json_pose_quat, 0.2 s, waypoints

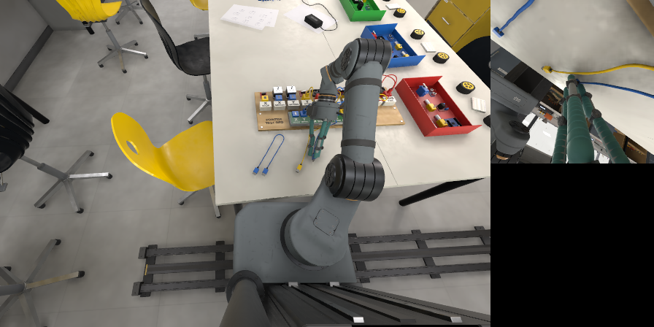R 391 -112 21, -73 12 -67, 66 -9 -74, 21. Base. Head 0 63. Camera 3 169 699, 45 0 -89, 0 -100 0
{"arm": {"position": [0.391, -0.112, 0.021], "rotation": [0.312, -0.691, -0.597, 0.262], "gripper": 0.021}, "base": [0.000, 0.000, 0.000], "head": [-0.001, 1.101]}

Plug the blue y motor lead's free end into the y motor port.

{"arm": {"position": [0.392, -0.111, 0.019], "rotation": [0.312, -0.692, -0.597, 0.261], "gripper": 0.000}}
